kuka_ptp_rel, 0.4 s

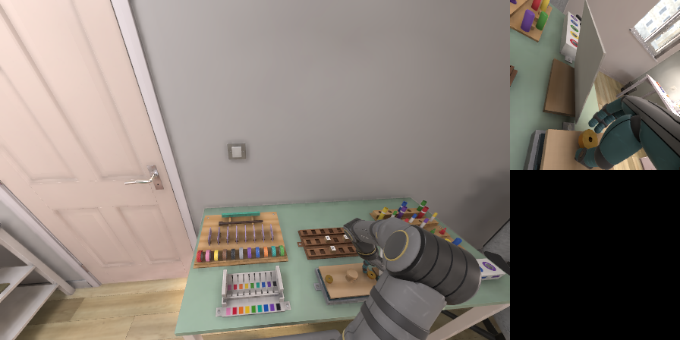R joints 59 31 27 111 120 -63 -46, 315 -312 63, 0 0 -100, -63 -78 0, 34, tips 12 16 105, 17 63 106, 3 63 106. Torso joints 510. Base. Camera 29 150 724, 84 -8 -53, -9 -100 0

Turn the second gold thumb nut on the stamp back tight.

PTP_REL {A1 0.13, A2 -0.77, A3 -0.20, A4 1.21, A5 -1.51, A6 1.85, A7 -1.17}
GRIP(33.9)
